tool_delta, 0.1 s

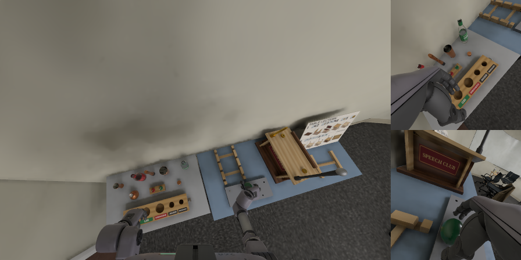R 383 1022 -10, -1 98 21, 100 -1 5, 77, tips 15 1 124, 25 93 125, 5 93 125, -11 40 66, -27 38 59. L -263 770 -178, 3 85 -53, 1 -53 -85, 42, tips 15 -19 124, 23 -75 126, 5 -75 125, -11 -40 66, -27 -37 59. Base. Head 0 67. Camera 1074, 0 92 39, 100 0 0

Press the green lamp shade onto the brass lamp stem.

R499500506500500500501t500500500i500500500m500500500r500501499l500500500 L500500500500500500499t500500500i500500500m500499501r500500500l500500500 B500500500 E501500
